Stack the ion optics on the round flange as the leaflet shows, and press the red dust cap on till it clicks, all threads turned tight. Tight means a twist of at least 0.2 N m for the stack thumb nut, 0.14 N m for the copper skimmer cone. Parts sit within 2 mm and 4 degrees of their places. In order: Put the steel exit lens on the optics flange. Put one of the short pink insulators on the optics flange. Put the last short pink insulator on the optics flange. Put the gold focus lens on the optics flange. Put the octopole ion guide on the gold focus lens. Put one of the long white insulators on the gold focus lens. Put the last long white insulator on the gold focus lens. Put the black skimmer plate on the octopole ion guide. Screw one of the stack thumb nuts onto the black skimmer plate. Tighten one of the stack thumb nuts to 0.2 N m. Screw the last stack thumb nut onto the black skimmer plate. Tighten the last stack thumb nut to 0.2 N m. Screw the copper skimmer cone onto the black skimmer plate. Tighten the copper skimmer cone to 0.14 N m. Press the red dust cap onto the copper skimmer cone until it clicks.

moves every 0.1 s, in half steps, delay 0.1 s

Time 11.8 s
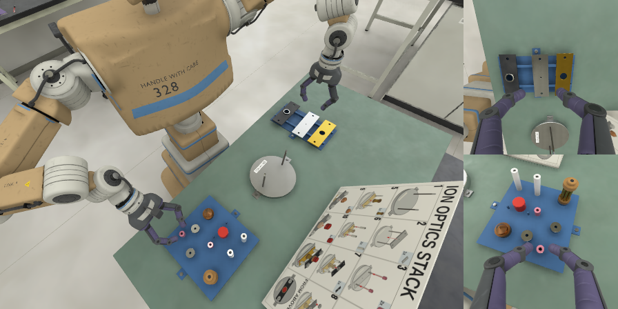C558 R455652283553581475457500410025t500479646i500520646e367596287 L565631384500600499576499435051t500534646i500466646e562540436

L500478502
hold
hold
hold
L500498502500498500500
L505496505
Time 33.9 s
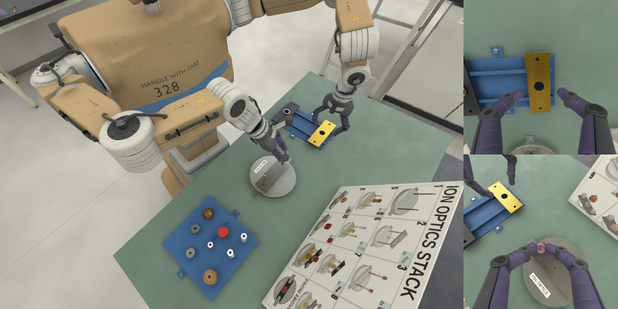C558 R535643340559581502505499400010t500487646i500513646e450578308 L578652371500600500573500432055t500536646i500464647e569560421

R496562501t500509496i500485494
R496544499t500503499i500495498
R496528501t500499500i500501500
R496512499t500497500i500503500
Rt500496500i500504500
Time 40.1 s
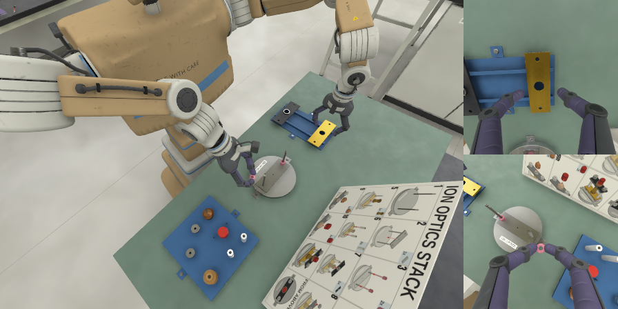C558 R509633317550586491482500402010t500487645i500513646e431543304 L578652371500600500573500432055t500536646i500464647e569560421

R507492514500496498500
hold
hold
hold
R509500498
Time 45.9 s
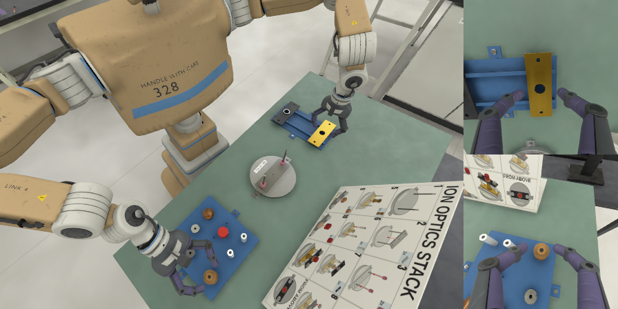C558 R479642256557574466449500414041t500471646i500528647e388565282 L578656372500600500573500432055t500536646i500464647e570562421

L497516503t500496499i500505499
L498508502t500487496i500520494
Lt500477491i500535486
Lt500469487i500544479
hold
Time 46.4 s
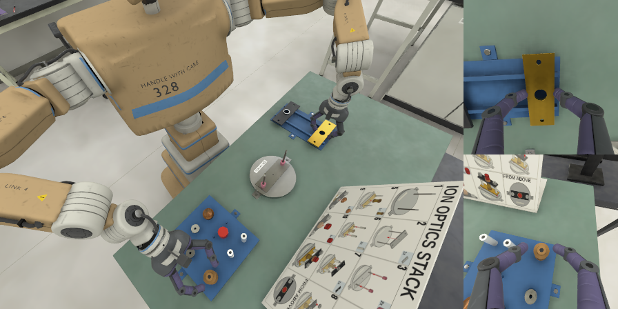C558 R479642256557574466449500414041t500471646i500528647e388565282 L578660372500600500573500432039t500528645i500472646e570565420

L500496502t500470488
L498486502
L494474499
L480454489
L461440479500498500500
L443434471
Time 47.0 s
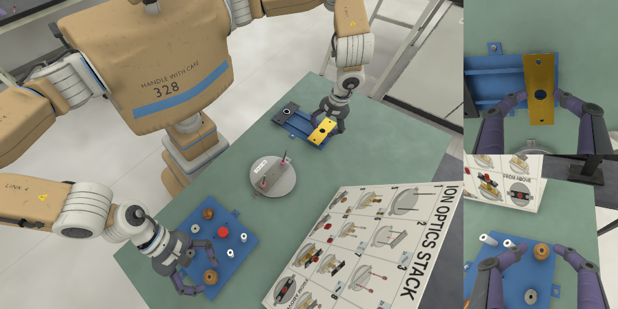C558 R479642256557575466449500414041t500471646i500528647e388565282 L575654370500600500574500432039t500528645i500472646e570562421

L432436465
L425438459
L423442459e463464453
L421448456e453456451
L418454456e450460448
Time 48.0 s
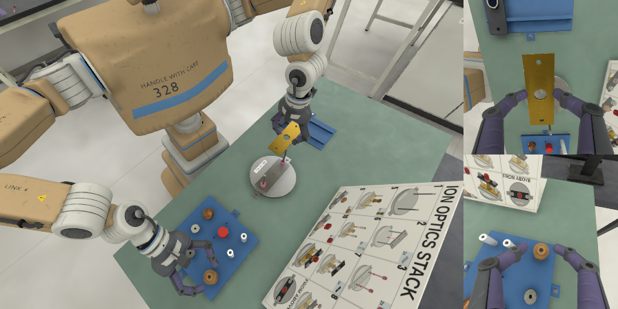C558 R479642256557575466449500414041t500471646i500528647e388565282 L534632346500600500575500433039t500528645i500472646e550546399

L434508455
L454506467
L472504480
L487500493
hold
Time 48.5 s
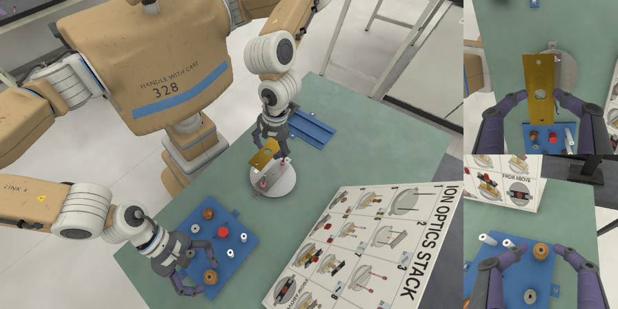C558 R479642256557574466449500414041t500471646i500528647e388565282 L521634336500600500575500433039t500528645i500472646e538549387

L502496502
hold
hold
L509498496
L519498488
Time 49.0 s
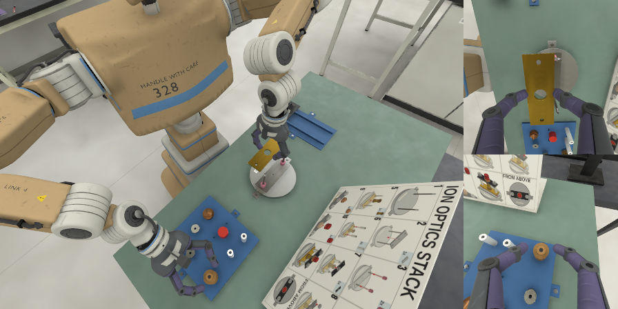C558 R479642256558574466449500414041t500471646i500528647e388565282 L521634336500600500575500433039t500527645i500472646e538549386

L527500479500502502500
L530502474500504502500
L522508482
L511512494
L503512503
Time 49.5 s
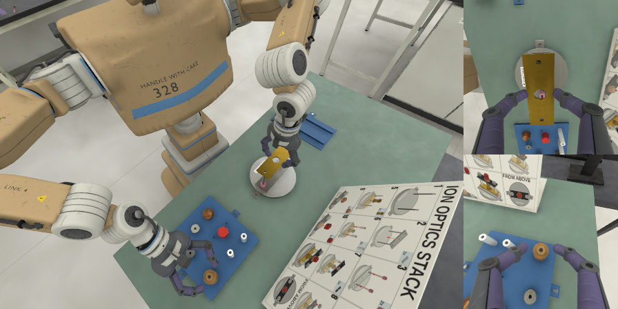C558 R479642256557575466449500414041t500471646i500528647e388565282 L527636330498600500573501432039t500528645i500472646e535552384

L501508504
L499504504
hold
hold
hold
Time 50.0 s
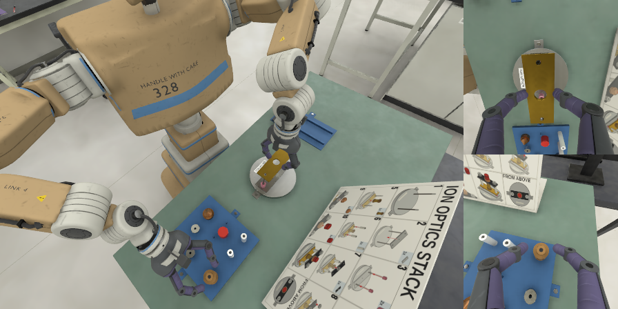C558 R479642256558574466449500414041t500471646i500528647e388565282 L528638330499600500573501432039t500527645i500472646e536553383

L499492504
L499488504
L499492504
L499502504
L501506504
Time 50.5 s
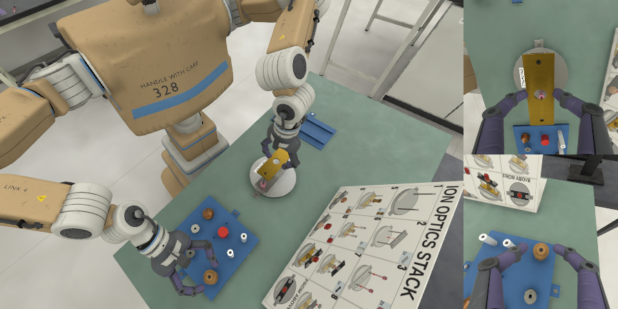C558 R479642256558574466449500414041t500471646i500528647e388565282 L527637330499600500573501432039t500528645i500472646e536553383

L501504504
hold
hold
hold
L499502504
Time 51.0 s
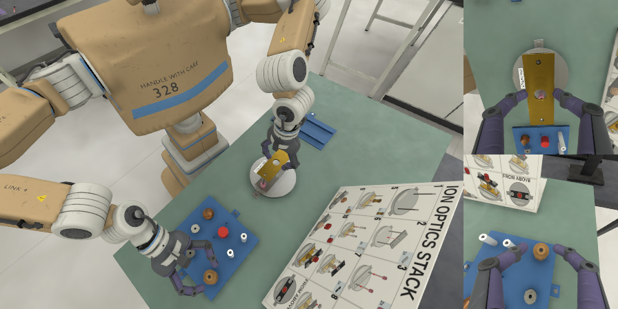C558 R479642256557574466449500414041t500471646i500528647e388565282 L528639330499600500573501432039t500527645i500472646e536554383

L499504504
L501502504
L501498504
hold
hold
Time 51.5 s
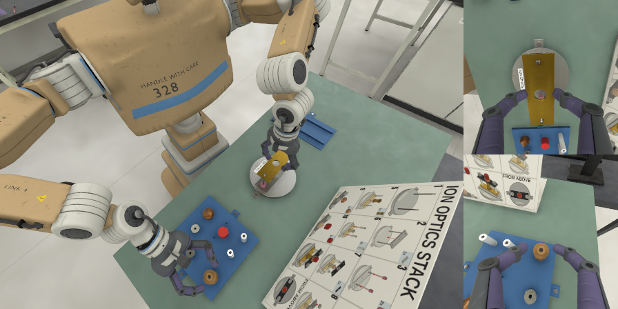C558 R479642256557574466449500414041t500471646i500528647e388565282 L528640330499600500573501432039t500527645i500472646e536554383

L499506504
L499516504
L501530504
L501540504
L499544504
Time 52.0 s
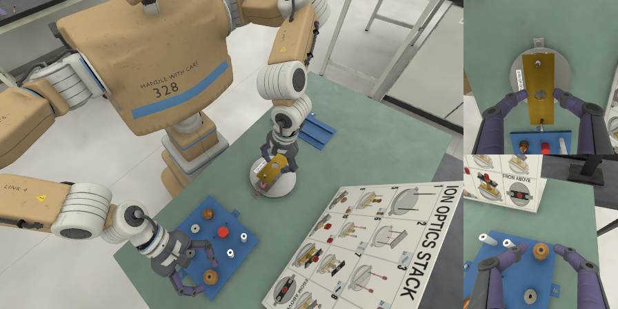C558 R479642256557574466449500414041t500471646i500528647e388565282 L528645330499600500573501432039t500527645i500472646e537557382

L499544504t500477492i500535486
L499534504t500492498i500513497
L499520504t500501500i500499500
L499508504t500503500i500497500
Lt500503500i500497500
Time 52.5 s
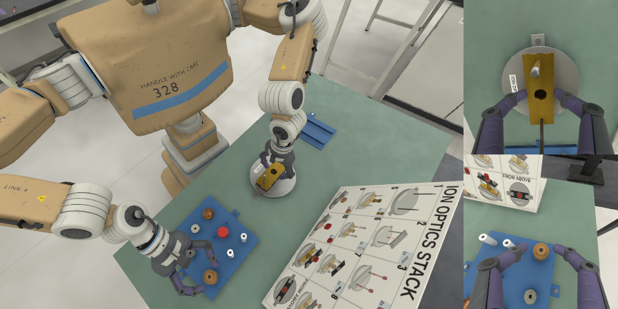C558 R479642256557574466449500414041t500471646i500528647e388565282 L528654330499600500573501432043t500530645i500470646e538563381

Li500498500
hold
L501496504t500505500i500495500
L501486504t500506500i500495500
L503476507t500503500i500498500e497482503
L515470526
L530470550t500500501
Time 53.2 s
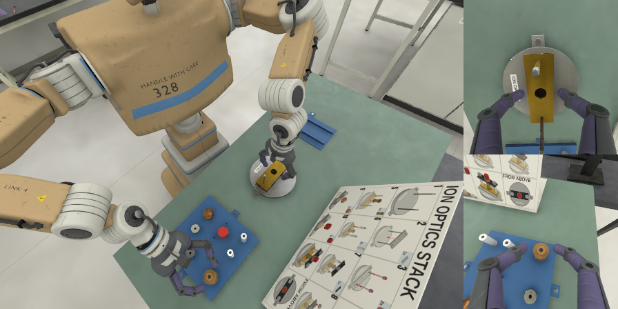C558 R479642256558574466449500414041t500471646i500528647e388565282 L528652330499600500573501432055t500536645i500464646e538562381

L540478572t500500501
L543488587
L537498594
L530504599
L524506599502500498500e547494567
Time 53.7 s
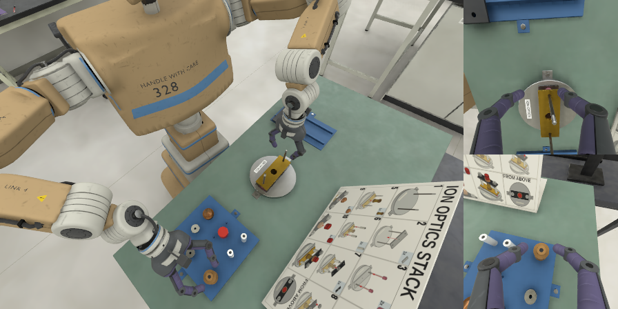C558 R479642256558574466449500414041t500471646i500528647e388565282 L537648349499600499573500432055t500536646i500465646e554556397

L522506599e540494568
L521508603e541500574
L521506601e538504578
L521506601e534508581
L520504598e525506581
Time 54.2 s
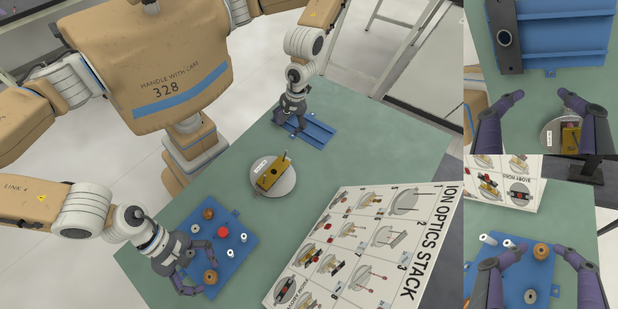C558 R479642256558574466449500414041t500471646i500528647e388565282 L543651375500600499573500432055t500536646i500465646e566555418

L517502590e520510578
L514500577e515512571
L510500557
L506500536
L502500517
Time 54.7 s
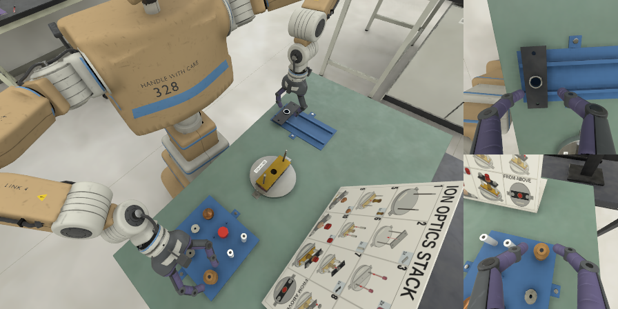C558 R479642256557574466449500414041t500471646i500528647e388565282 L548652396500600500573500432055t500536646i500465646e571558438

L499498506
hold
hold
hold
hold
L500496500
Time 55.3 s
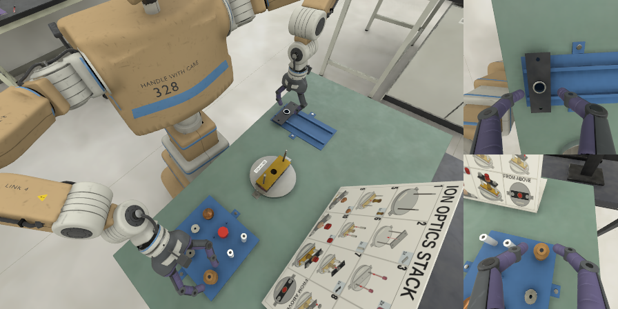C558 R479642256557575466449500414041t500471646i500528647e388565282 L548652398500600500573501432055t500536646i500465646e572558440

hold
L498496500
hold
hold
hold
R498504502
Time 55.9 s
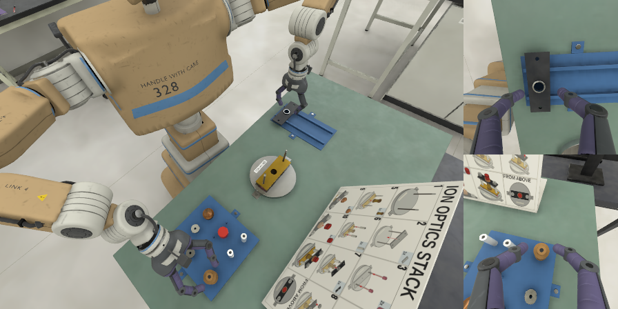C558 R479642256557574466449500414041t500471646i500528647e388565282 L548652398500600500573501432055t500536646i500465646e572558440

R498514500500502500500
R498524500
R500526502t500505500i500494500
R500524502t500501500i500498500
R498516500t500505499i500492498
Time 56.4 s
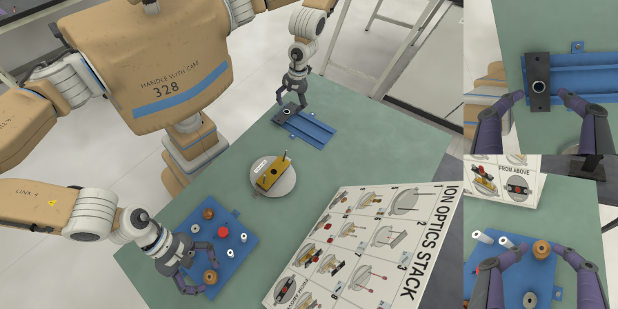C558 R479648256557575466448500414036t500473646i500526647e389568282 L548652398500600500573501432055t500536646i500465646e572558440

Rt500504500i500495500
hold
Rt500500501i500502501
Rt500503499i500494498
R500496502t500508497i500486495
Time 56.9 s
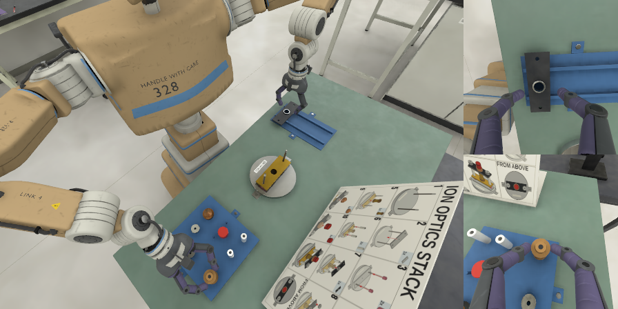C558 R479649256557575466448500414030t500476646i500523647e389570281 L548652398500600500573501432055t500536646i500465646e572558440

R500484502t500512496i500481493
R500470508i500483494
R505456532500492500500t500513496i500482494
R510454559502480502500e503468507
R517456583501474504500e510462508
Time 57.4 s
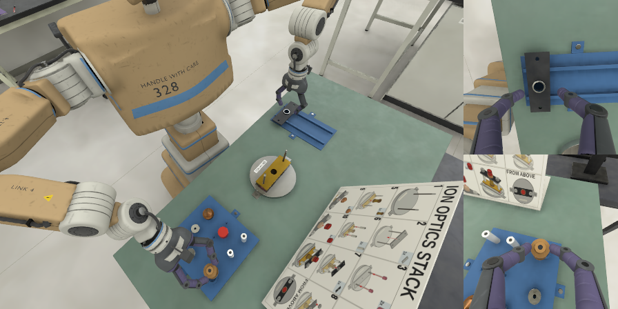C558 R480643260559575468452500412026t500478645i500520646e389567282 L548652398500600500573501432055t500536646i500465646e572558440

R522464597501474504500
R527472602502474502500
R529476604502474502500
R531478603500476500500
R535480602500478500500
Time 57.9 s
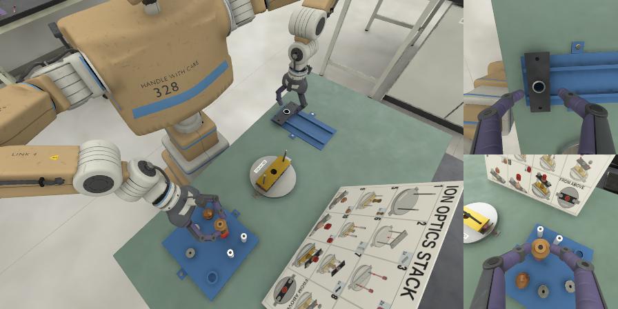C558 R487635286562576483474500403026t500478645i500521646e394559284 L548652398500600500573501432055t500536646i500465646e572558440

R540486601502478500500e563478514
R543488602502476500500e568480517
R548492598500474498500e571488520
R553496593500474498500
R563504585501474496500
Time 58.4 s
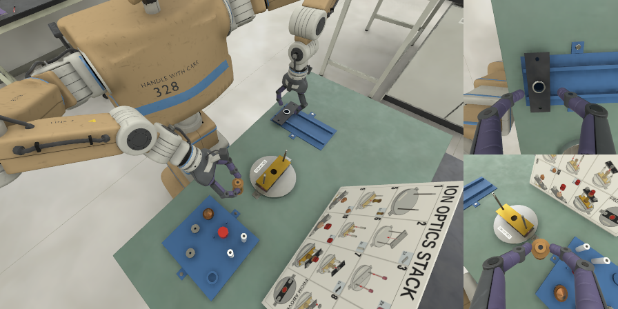C558 R499633313565576497495500400026t500478645i500521646e410553288 L548652398500600500573501432055t500536646i500465646e572558440

R572510575501472496500
R574518553501476496500
R572522534501482496500
R555520518501490496500
R534512505500496498500
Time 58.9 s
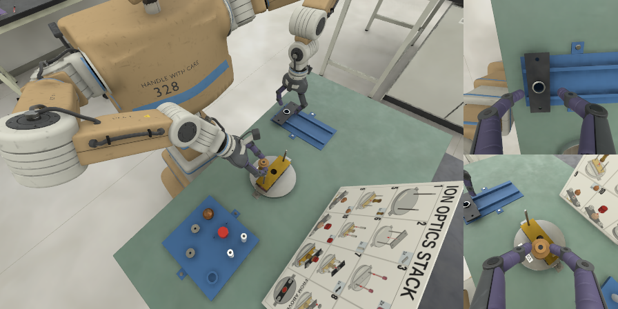C558 R518638329565575510516500401026t500478645i500521646e429559294 L548652398500600500573501432055t500536646i500465646e572558440

R515504499
hold
hold
R496496499500500498500
hold
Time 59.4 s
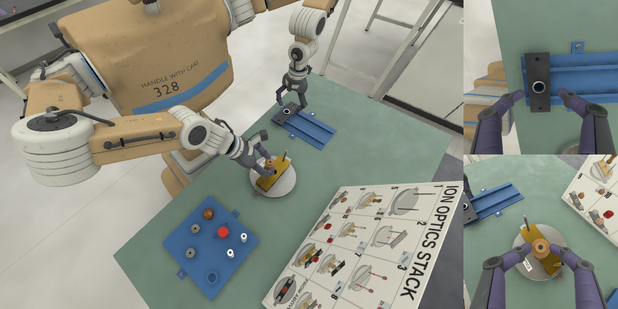C558 R522639329566575511517500401026t500478645i500521646e433562295 L548652398500600500573501432055t500536646i500465646e572558440

hold
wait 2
R497498497
R495498497
hold
hold
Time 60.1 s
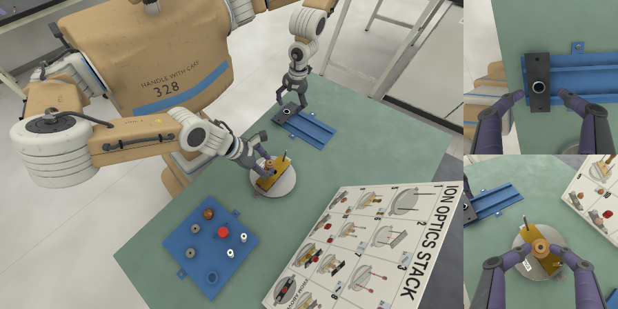C558 R521639329566574511517500401026t500478645i500521646e432562294 L548652398500600500573501432055t500536646i500465646e572558440

hold
R507498504
R515500505500500502500
R521502507
R519504506502500500500
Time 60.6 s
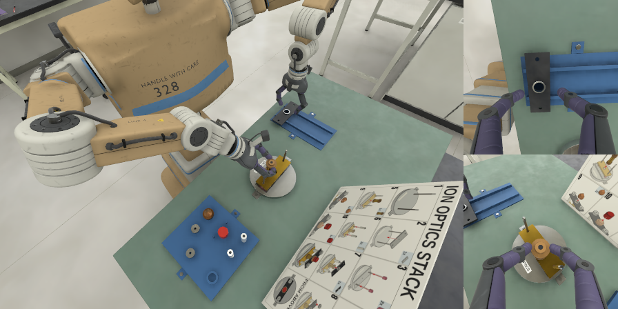C558 R523640329565575511517500401026t500478645i500521646e434563296 L548652398500600500573501432055t500536646i500465646e572558440

R511508504
R502510502500500500500
R496508499
R496506499
hold
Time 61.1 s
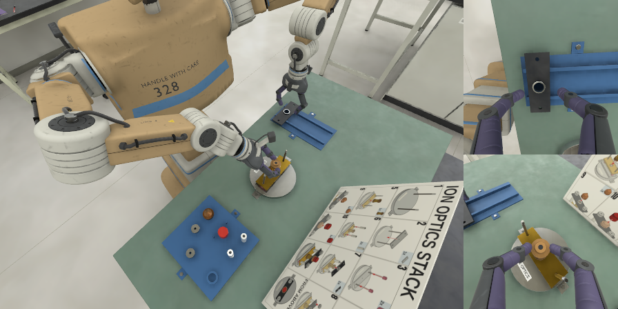C558 R526642330565575512517501401026t500478645i500521646e437565297 L548652398500600500573501432055t500536646i500465646e572558440

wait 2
Rt500506498i500491497
Rt500501500i500499500
Rt500498500i500502500
Rt500496500i500504500
Rt500496500
hold
Ri500503500
Rt500499500
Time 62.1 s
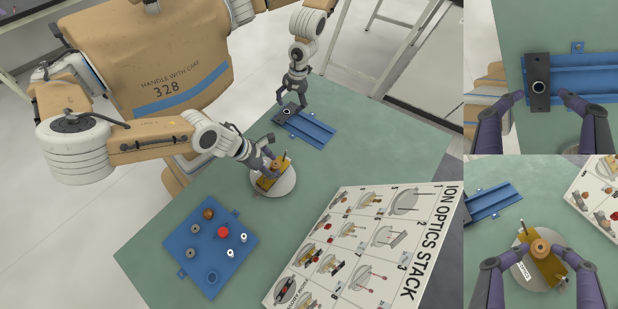C558 R526643330565575512517501401036t500473646i500525646e437565297 L548652398500600500573501432055t500536646i500465646e572558440

R498492502
R498480502
R490466492500506500500t500504500i500496500
R473456472500514502500
R462454451500522502500t500504500i500496500e463458490
R453464433500528502500t500504500i500496500
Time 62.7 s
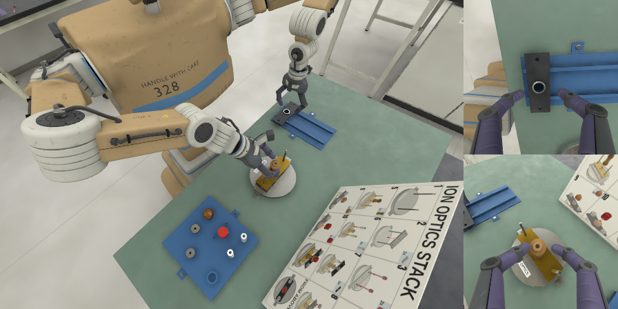C558 R524637327565575509512501401032t500475646i500524646e434561296 L548652398499600500573501432055t500536646i500465646e572558440

R450478420500532502500t500503499i500495499
R451492416498532502500t500502500i500498500
R449504413498530500500t500504499i500494498
R451512414498526500500t500498501i500501501
R451518416498524500500t500503499i500494499
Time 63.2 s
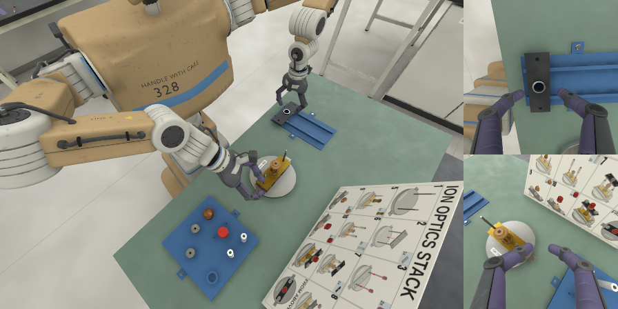C558 R512633306565576490484500401023t500480645i500519646e421556291 L548652398500600500573501432055t500536646i500465646e572558440

R451524416498522498500t500498501i500502501
R449526415498520498500i500502501e452524477
R448526417498518498500t500498501e451520481
R450526420500514498500
R454526429500508500500
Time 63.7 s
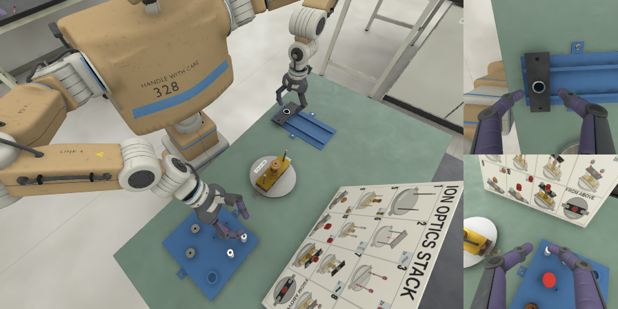C558 R499640283562575477466500406024t500479646i500519646e408561285 L548652398500600500573501432055t500536646i500465646e572558440

R461520444498504500500
R473512463
R486504481500502500500
hold
R498498500
